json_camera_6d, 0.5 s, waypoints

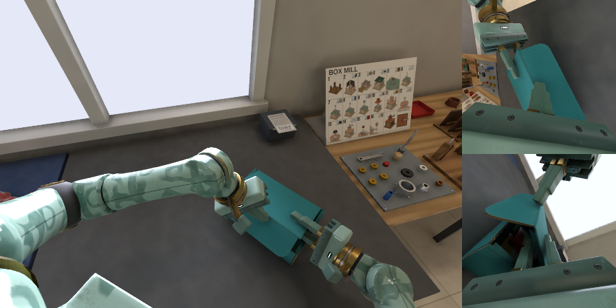R 162 171 572, -67 -42 61, 13 -87 -47, 23. L 77 150 543, 57 56 60, -82 42 39, 0. Base. Head 25 46. Camera 629, 0 -70 -72
{"right": {"position": [0.162, 0.171, 0.572], "rotation": [-0.729, 0.237, -0.642, 0.127, -0.875, -0.467], "gripper": 0.023}, "left": {"position": [0.077, 0.150, 0.543], "rotation": [0.037, 0.716, -0.697, -0.821, 0.420, 0.387], "gripper": 0.000}, "base": [0.000, 0.000, 0.000], "head": [0.429, 0.801]}

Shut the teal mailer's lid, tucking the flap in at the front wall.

{"right": {"position": [0.210, 0.199, 0.530], "rotation": [-0.720, 0.253, -0.647, 0.111, -0.877, -0.467], "gripper": 0.020}, "left": {"position": [0.078, 0.149, 0.548], "rotation": [0.042, 0.720, -0.693, -0.820, 0.420, 0.387], "gripper": 0.000}, "base": [0.000, 0.000, 0.000], "head": [0.429, 0.801]}
